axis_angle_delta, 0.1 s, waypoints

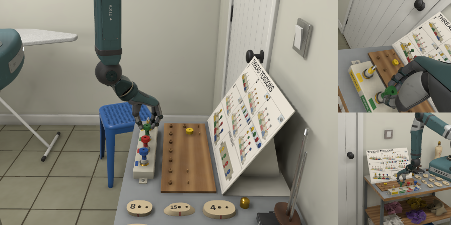R 488 79 83, 0 0 -100, 99 15 0, 18, tips 15 28 125, 21 61 125, 4 62 125. Camera 329 -836 615, 22 86 -46, 97 -25 0

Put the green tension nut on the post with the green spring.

position: 0.0 0.0 -0.1; rotation: 0.13 0.15 -0.98 0.7; gripper: 3.9; thumb: 0.0 -1.3 0.0; index: 0.0 1.4 0.0; middle: 0.0 1.2 0.0
